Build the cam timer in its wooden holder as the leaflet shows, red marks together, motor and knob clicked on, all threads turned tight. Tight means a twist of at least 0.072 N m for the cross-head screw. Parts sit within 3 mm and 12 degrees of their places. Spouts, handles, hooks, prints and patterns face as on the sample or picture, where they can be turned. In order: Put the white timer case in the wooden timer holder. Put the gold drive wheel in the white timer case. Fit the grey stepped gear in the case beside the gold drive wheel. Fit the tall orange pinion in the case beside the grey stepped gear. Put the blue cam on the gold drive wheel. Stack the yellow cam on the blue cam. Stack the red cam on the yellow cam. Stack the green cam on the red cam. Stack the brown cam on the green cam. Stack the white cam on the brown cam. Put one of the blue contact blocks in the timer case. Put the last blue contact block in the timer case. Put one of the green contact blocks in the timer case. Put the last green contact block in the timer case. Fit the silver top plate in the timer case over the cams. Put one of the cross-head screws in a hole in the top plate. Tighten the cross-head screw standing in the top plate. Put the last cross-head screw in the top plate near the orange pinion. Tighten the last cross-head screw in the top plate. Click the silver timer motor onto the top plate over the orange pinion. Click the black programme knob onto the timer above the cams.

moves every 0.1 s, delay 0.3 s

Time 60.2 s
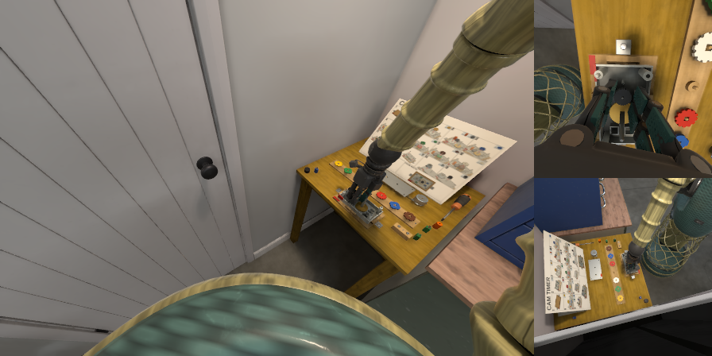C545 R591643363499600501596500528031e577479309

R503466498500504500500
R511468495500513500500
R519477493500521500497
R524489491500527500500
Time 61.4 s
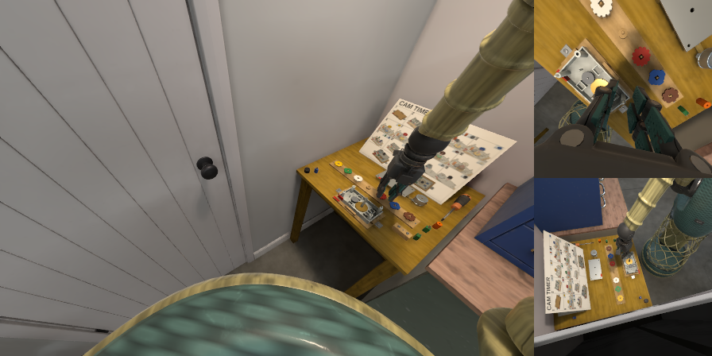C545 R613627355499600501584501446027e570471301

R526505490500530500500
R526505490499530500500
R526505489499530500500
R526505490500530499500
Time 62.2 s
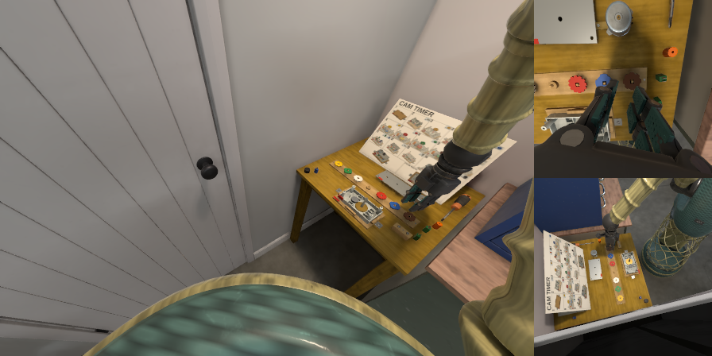C545 R635632346500600501508501400027e572479311

R526507490500530500500
R526507490500529499500e504517516
R524508491500527499500e503519517
R520510492500524500500
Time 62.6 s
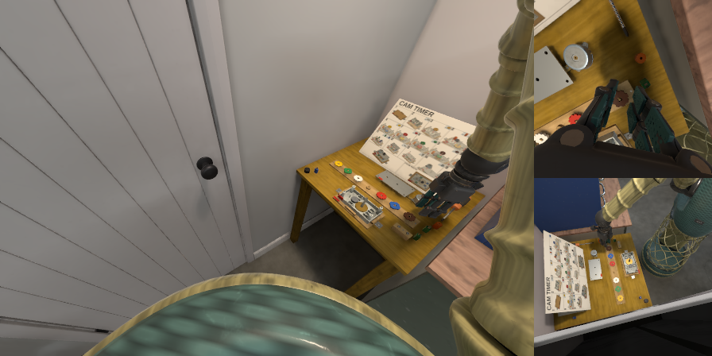C545 R648635341500600500458500409027e574485317

R515511493500518500500
R508511495500509500500
R502508499500503499500
R500503500
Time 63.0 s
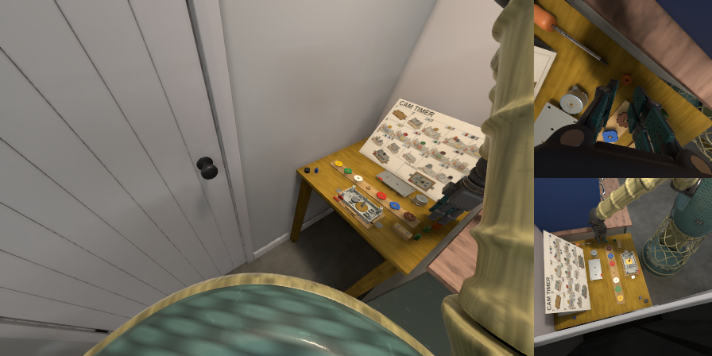C545 R656640337500600500432500427027e577492323

hold
hold
hold
hold
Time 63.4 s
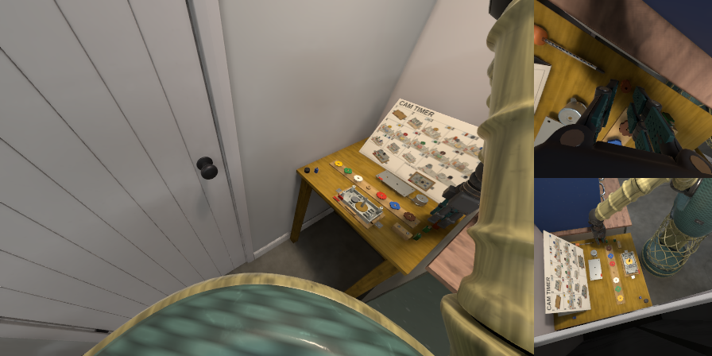C545 R656641337500600500431500428028e579493323

hold
R499499501
R499502501
R498505500
R499508499
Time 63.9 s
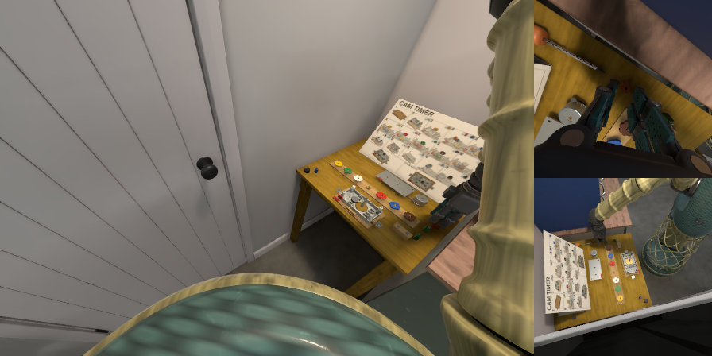C545 R656641337500600500431500428028e578493324

R499509499
R499507499
hold
hold
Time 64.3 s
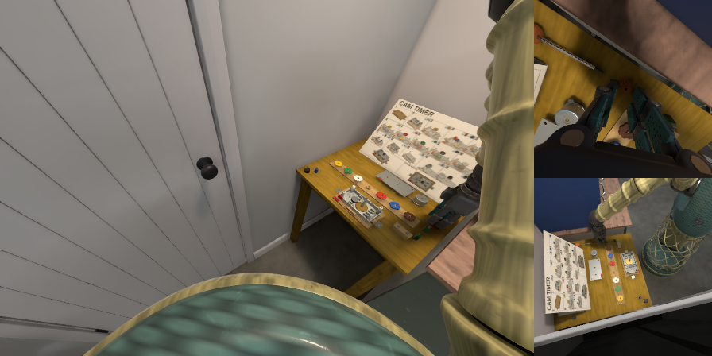C545 R656644337500600500431500428028e580494324

R500499499500500500485
hold
hold
hold
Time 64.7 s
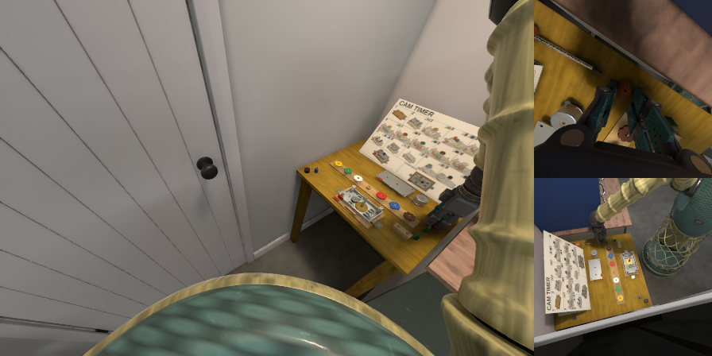C545 R656645337500600500431500428023e581495324

R500499500
R499494500500500500494
R498488501
R489482505500501500500
R478478510500502500500
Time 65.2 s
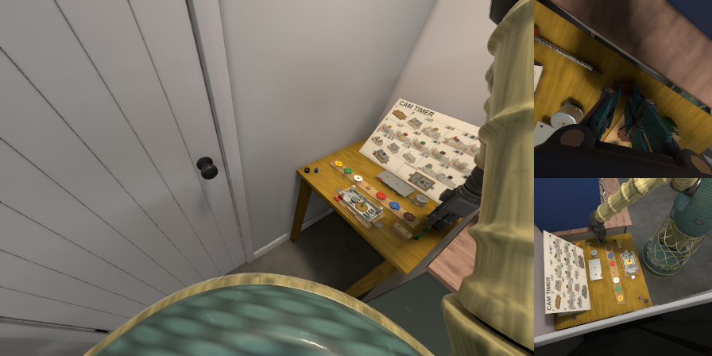C545 R656644337500600500431500428017e580494324

R466478516499504500500
R457481521499505500500e447497503
R454484523500505500500e445499502
R453487523500505501500e456493494
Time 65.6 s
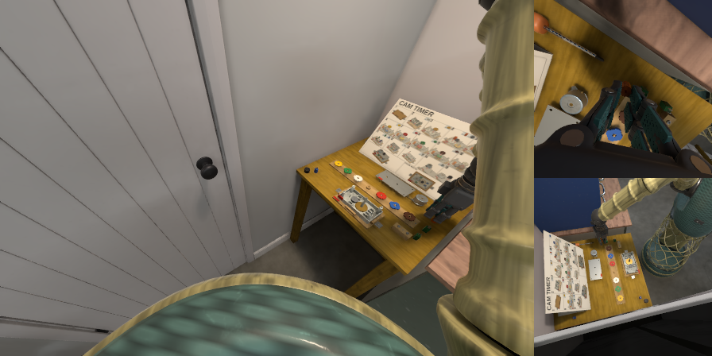C545 R647636341500600500429500430017e567490323

R452489522500505501500e474484484
R453490522500505501500e485478479
R453491523501504501500e491479478
R454493524501504501500e494481480
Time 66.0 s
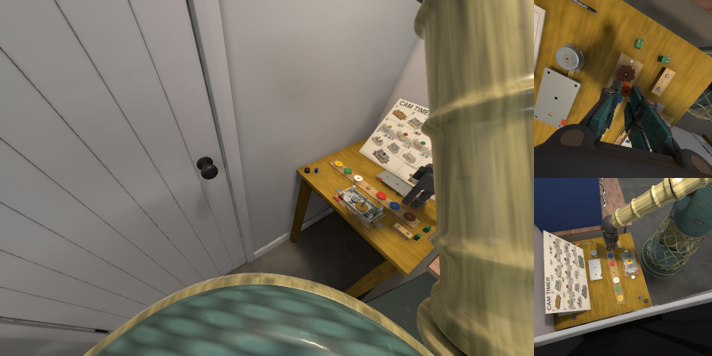C545 R625629352501600499423500437017e548487321

R456494522500505501500e498484482
R458494521500505501500e501486484
R460497520500504500500e501489487
R462499519500504500500e498493492
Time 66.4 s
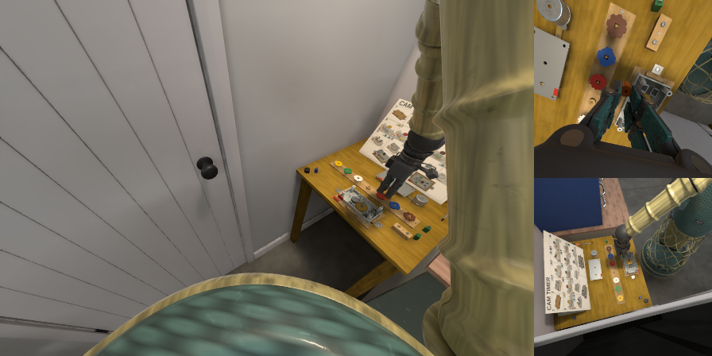C545 R607627361501600500419500441016e544480313

R465504516501504501500e496499498
R470509514501503501500e500501502
R482515509e506505507
R493519504500501501500e508508511
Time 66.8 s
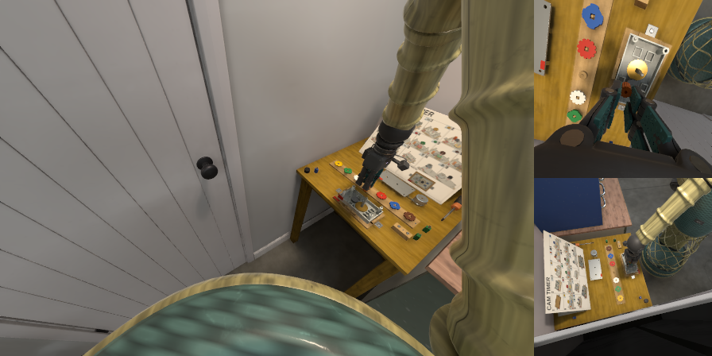C545 R591627369501600500415500447016e542477309

R499519501e509508510
R499514500e506506508
R499506499e502503504
Re500501501
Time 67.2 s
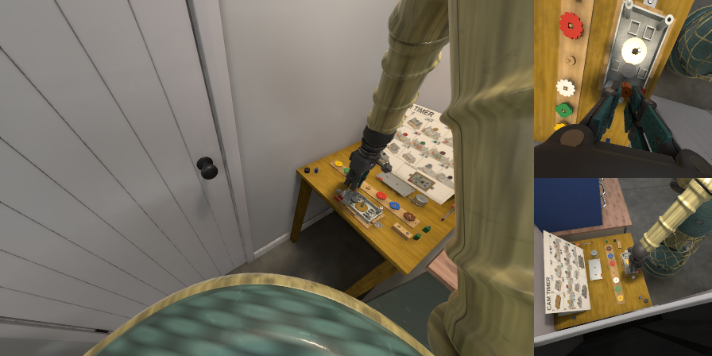C545 R586634372500600500415500448016e544480313

R500500500
R501500500
hold
hold
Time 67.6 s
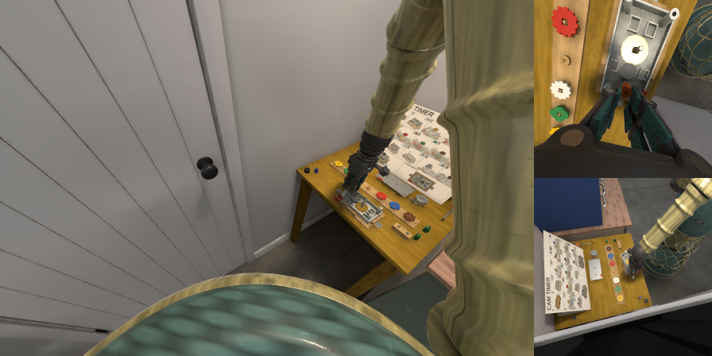C545 R586636372500600500415500448016e545481314

hold
R500504500500500499500
R500507500
R499508500499500500500
R499508500
